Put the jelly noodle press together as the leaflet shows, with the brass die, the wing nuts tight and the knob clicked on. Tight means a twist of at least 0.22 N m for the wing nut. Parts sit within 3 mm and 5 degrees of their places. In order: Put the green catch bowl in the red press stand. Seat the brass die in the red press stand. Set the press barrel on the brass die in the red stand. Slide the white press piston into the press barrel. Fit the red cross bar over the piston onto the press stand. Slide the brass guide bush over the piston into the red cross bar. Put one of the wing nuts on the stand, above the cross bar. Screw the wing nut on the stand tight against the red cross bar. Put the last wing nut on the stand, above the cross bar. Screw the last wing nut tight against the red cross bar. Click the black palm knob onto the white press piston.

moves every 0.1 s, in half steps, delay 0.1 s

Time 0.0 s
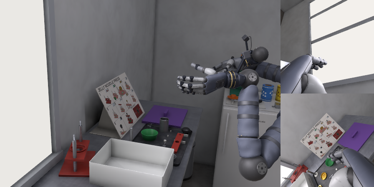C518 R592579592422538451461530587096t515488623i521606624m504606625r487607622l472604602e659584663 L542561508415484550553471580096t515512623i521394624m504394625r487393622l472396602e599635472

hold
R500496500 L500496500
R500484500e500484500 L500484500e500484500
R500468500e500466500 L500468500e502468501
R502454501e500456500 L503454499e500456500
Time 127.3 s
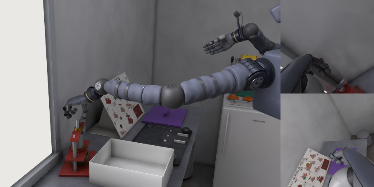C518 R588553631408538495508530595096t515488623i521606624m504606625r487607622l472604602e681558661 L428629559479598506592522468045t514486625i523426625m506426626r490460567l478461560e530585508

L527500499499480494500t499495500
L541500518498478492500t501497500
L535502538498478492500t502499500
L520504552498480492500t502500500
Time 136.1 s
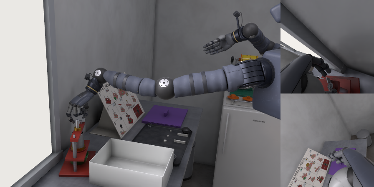C518 R588553631408539495508530595096t515488623i521606624m504606625r487607622l472604602e681558661 L432631561499600499581502559039t517480624i523426625m506426626r490460567l478461560e527586543

hold
Lt495501500
Lt494501500
hold
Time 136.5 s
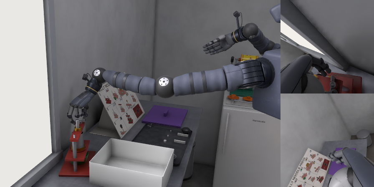C518 R588553632408539495508530595096t515488623i521606624m504606625r487607622l472604602e681558661 L433632560500600500577500564040t517481624i523426625m506426626r490460567l478461560e527585543

hold
Lt495500500
L501498498t498500500i500505500m500506499
L503498499t499500500i500510500
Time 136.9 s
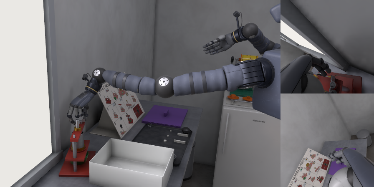C518 R588553632408539495508530595096t515488623i521606624m504606625r487607622l472604602e681558661 L433632560500600500577500564041t515482624i523426625m506426626r490460567l478461560e527585543

L504498501i500504500m500506500
L504498501500506500500t499500500i500505500m500504500
L505498503500510500500t499498500i500501500m500499500r500500499
L505500503500512500500t500493499i500503499m500501499r500500498l501500499
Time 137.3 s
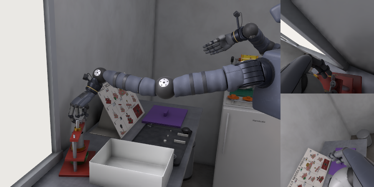C518 R588553631408539495508530595096t515488623i521606624m504606625r487607622l472604602e681558661 L433631560500600500578500563034t516482624i523433625m506433625r490460567l478461560e527586542

L504500501500514500500t500487498i500505499m500503499r500500497l501500497
L503498502500522500500m500504499r500500497
L503498502500530500500t500489498i499505499m500504499r500500497l501500497
L502498501500534500500t499491498i499506498m500503499r500500497l501499497
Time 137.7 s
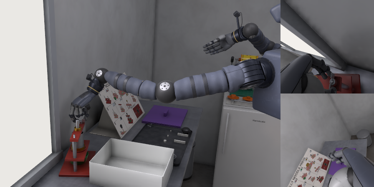C518 R588553631408539495507530595096t515488623i521606624m504606625r487607622l472604602e681558661 L434632561500600499585500553024t517475624i524435625m506435624r490460564l479461558e527589536

L500498500500536500500t499491498i499507498m500503499r500500497
L500498500500536500500t498492498r500500497l500500498
L500498500500534500500t498489497i499511497m500505499r500500497l500500498
L499498502502534501500l500500498
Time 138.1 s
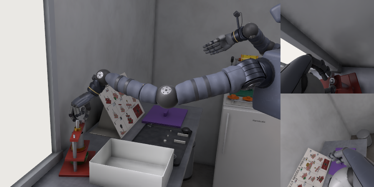C518 R588553631408539495507530595096t515488623i521606624m504606625r487607622l472604602e681558661 L434632561500600499596500529019t517472623i523436625m506439623r490460560l479460555e528591528

L497498501502534501500r500499498l500499498
L500498500501534498500t498489497i499511497m500502499r500499498
L500496500500534500500m500502500l500499499e500490476
L499498502500534500500t496488497r500499499l500499499
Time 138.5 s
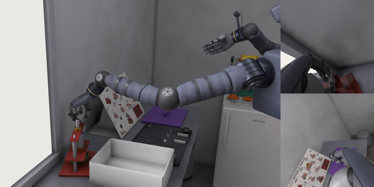C518 R588553631408539495507530595096t515488623i521606624m504606625r487607622l472604602e681558661 L434632561500600499600500504016t518471623i523437625m506443622r490459558l479460552e528591522

L501498503500534500500t496489497i500510497
L501498503500536500500t497488497i500505498m500498500r499499499l500499499
L501498503502532501500t497492498i501504499m500496501r499499499
L502498501503520499500t496494499i501503499m500495502r499498499
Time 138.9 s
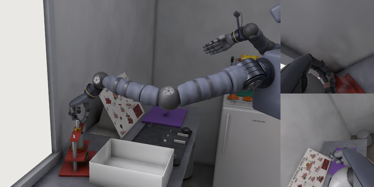C518 R588553631408539495508530595096t515488623i521606624m504606625r487607622l472604602e681558661 L434632561500600499598500479016t520471624i522437625m506444622r490459557l478458551e528590519

Lt495495499i501503499r500499500
L502498504500502500500i501504499l501500501
hold
L502498504r500500501
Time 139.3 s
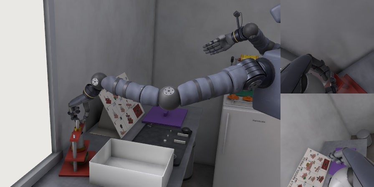C518 R588553631408539495508530595096t515488623i521606624m504606625r487607622l472604602e681558661 L434631560500600500596500471020t522472624i522435625m506439624r490457556l478458551e528589518

Lt494494499
Lt494492498i500505498m500501499
Lr500499499l500500499
Li501505499
Lt494490498i501506499m500501500
Lt495487496i501508498m500502499
hold
Lt494491497i500507498m499500500
Lt494493498i501505499m500498501
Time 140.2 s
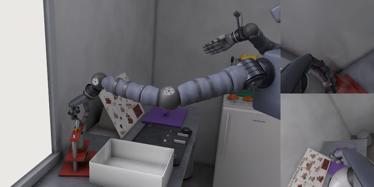C518 R588553631408539495508530595096t515488623i521606624m504606625r487607622l472604602e681558661 L434632560500600500596500472017t522471624i522435625m506442623r490457556l478458551e528589518

Lt494494499
Li501505499
L502500501500500500500
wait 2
L501500503
L500500500500500500500
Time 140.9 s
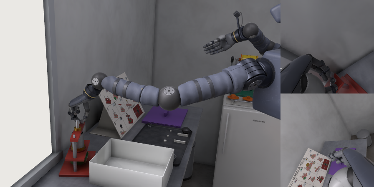C518 R588553631408539495508530595096t515488623i521606624m504606625r487607622l472604602e681558661 L434631560500600500596500472019t522471624i523435626m506440624r490457556l478458551e528589518

hold
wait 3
Lt494495499i500503499m500498501l500500501
Lt493502499i501497499m500492501r500500503
Lt493510500i501490500m500485502r500504506l501502504
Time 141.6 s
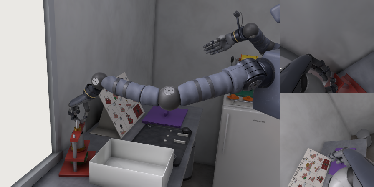C518 R588553631408539495508530595096t515488623i521606624m504606625r487607622l472604602e681558661 L434631560500600500596500473019t522471624i523435626m506440624r490457556l478458551e528589518

Lt493512500i501488500m500485501r500503509l501503507
Lt492513500i501488500
Lt494509500r500500504
Lt498503500i500499500l500500502
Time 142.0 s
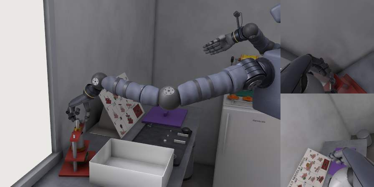C518 R588553632408539495508530595096t515488623i521606624m504606625r487607622l472604602e681558661 L434632561500600500596500472044t516482624i524424625m506424625r490460565l479461557e528589518

Lt501499500
hold
hold
hold
L503500507500488500500
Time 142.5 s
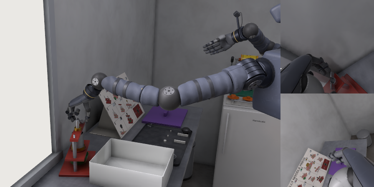C518 R588553631408539495508530595096t515488623i521606624m504606625r487607622l472604602e681558661 L434632560500600500596500472047t515484624i524423625m506423625r490460566l479461559e528589518

L503500509501472498500t500496500i500504500m500504500
L503498507501464498500t500489500i500512500m500512500
L502500504500464500500t500489500i500512500m500512500
L503500502500468500500t500499500i500501500m500501500
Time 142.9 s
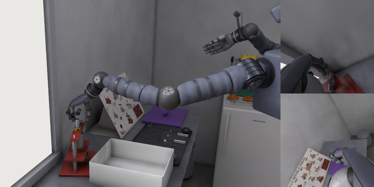C518 R588553631408539495508530595096t515488623i521606624m504606625r487607622l472604602e681558661 L434631561501600500599499489039t515480624i524427625m506427625r490460566l479461559e528590520

L503500499500474500500t500498499i500500499m500499499r500500499
L503500499500486500500t501493498i499503498m500501498r500500497l500500498
Lt501483496i499510498m500510497l501500497
L500498500500504500500t501485497r500500497
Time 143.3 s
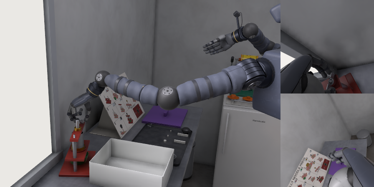C518 R588553631408539495508530595096t515488623i521606624m504606625r487607622l472604602e681558661 L434632562500600500600500508028t515474623i524431625m506431625r490460565l479461559e528591522

L500500500500510500500t499503502i501496501m500501501r500500503l500500502
L500500500500518500500t499505502i500498501m500496502r500500502l500500502
L500500500500524500500t499498500i500502500m500498501r500499500l500499500
L499500502500530500500t500492497i500505499m500502499r500500497l501500497
